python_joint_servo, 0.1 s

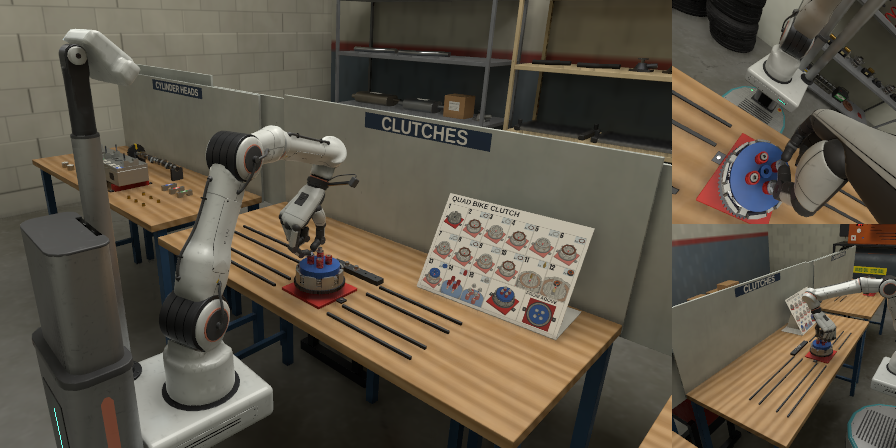R joints -19 20 86 -34 123 156, 507 161 119, 18 -1 -98, -98 0 -18, 0, tips 22 52 154, 26 81 157, 9 62 97, -14 57 86, -30 57 78. Torso joints 389. Base. Camera -380 -932 755, 62 69 -36, 75 -66 2
arm.servo_j([-0.332, 0.348, 1.509, -0.597, 2.143, 2.724])
arm.gripper.move(0.000)
arm.move_thumb(0.022, 0.052, 0.154)
arm.move_index(0.026, 0.081, 0.157)
arm.move_middle(0.009, 0.062, 0.097)
arm.move_ring(-0.014, 0.057, 0.086)
arm.move_little(-0.030, 0.057, 0.078)
torso.move(0.389)
base.move(0.000, 0.000, 0.000)

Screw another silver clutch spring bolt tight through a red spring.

arm.servo_j([-0.331, 0.349, 1.512, -0.589, 2.134, 2.727])
arm.gripper.move(0.002)
arm.move_thumb(0.023, 0.049, 0.154)
arm.move_index(0.026, 0.084, 0.157)
arm.move_middle(0.009, 0.062, 0.098)
arm.move_little(-0.030, 0.057, 0.079)
